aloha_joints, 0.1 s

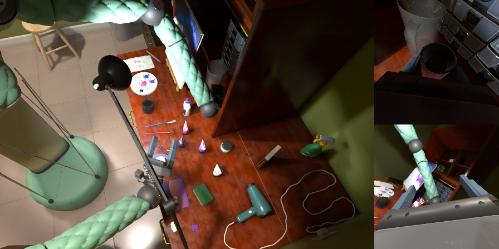R joints 74 5 -113 76 -144 -58 -6, 650 351 1046, -39 86 32, 74 9 67, 110. L joints 43 65 -80 76 27 -94 -44, 610 840 785, -24 84 -48, 96 28 0, 69. Torso joints 834. Camera 890 104 1877, -23 38 -89, 78 62 6
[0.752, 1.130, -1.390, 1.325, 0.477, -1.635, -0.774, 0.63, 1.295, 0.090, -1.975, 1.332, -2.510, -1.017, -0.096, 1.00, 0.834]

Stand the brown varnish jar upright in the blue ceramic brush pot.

[0.742, 1.114, -1.392, 1.302, 0.468, -1.620, -0.769, 0.50, 1.298, 0.093, -1.974, 1.335, -2.510, -1.019, -0.095, 1.00, 0.835]
